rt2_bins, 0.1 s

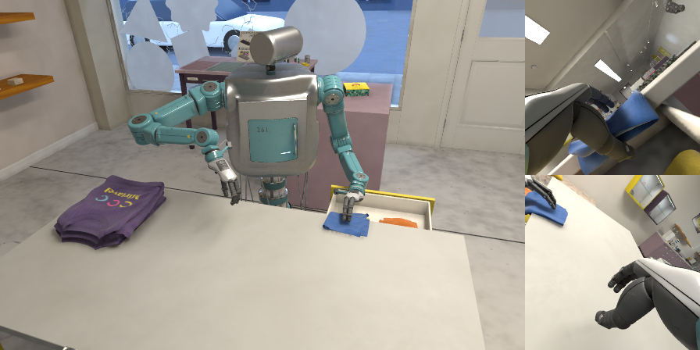R 445 -169 922, 5 3 -100, 85 52 5, 49, tips 15 15 124, 22 79 125, 5 79 125. L 443 248 792, 72 -27 -64, -60 23 -77, 80, tips 15 0 125, 21 -94 125, 4 -94 126. Base. Camera 1570 -64 1618, -88 1 -48, 3 100 -4

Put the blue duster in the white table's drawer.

0 128 128 128 128 128 128 124 128 128 128 128 128 128 128 128 128 127 128 129 128 128 128 64 128 127 128 128 129 128 128 129 128 128 128 128
